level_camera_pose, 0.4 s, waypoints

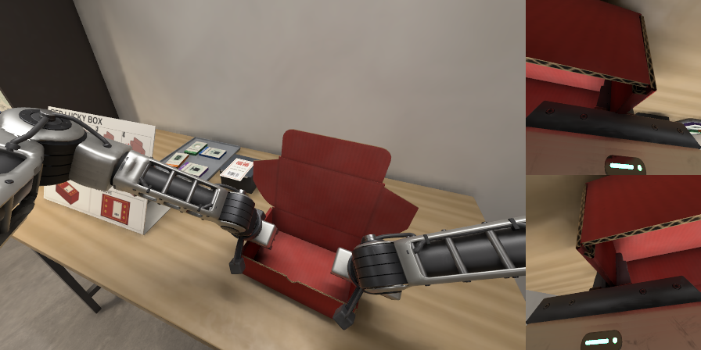R 206 471 268, 21 88 43, -89 0 45, 10. L -7 482 377, 21 89 41, -89 0 45, 9. Base. Camera 507, 0 59 81, 100 0 0
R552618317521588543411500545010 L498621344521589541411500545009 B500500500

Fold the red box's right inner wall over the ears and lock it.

R552623317522588542411500546007 L498623345521588542410500544008
